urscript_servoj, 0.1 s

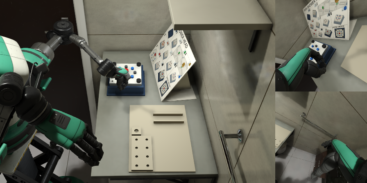R joints 131 49 -63 84 -94 115 -147, 439 -271 547, 0 0 -100, 100 0 0, 96, tips 15 -12 123, 21 106 124, 4 106 125, -13 107 122, -28 104 102. L joints 87 90 -86 131 51 -102 112, 382 419 123, 0 2 -100, -30 -96 -2, 16, tips 15 -30 125, 24 -62 126, 5 -61 125, -10 -42 56, -22 -42 51. Torso joints 263. Base. Camera 665 -671 1154, -13 71 -69, 98 19 1
servoj([2.2778, 0.8624, -1.0923, 1.4672, -1.6472, 2.0101, -2.5612]) # right
rq_move(0) # right
set_thumb([0.015, -0.012, 0.123]) # right
set_index([0.021, 0.106, 0.124]) # right
set_middle([0.004, 0.106, 0.125]) # right
set_ring([-0.013, 0.107, 0.122]) # right
set_little([-0.028, 0.104, 0.102]) # right
servoj([1.5104, 1.5650, -1.4951, 2.2860, 0.8964, -1.7766, 1.9479]) # left
rq_move(212) # left
set_thumb([0.015, -0.030, 0.125]) # left
set_index([0.024, -0.062, 0.126]) # left
set_middle([0.005, -0.061, 0.125]) # left
set_ring([-0.010, -0.042, 0.056]) # left
set_little([-0.022, -0.042, 0.051]) # left
set_torso([0.263])
set_base([0.000, 0.000, 0.0000])

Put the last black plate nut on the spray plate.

servoj([1.4975, 1.6872, -1.4841, 2.3090, 0.9244, -1.8059, 2.0001]) # left
rq_move(251) # left
set_thumb([0.016, -0.046, 0.121]) # left
set_index([0.023, -0.056, 0.124]) # left
set_middle([0.005, -0.052, 0.122]) # left
set_ring([-0.011, -0.042, 0.056]) # left
set_little([-0.021, -0.041, 0.051]) # left
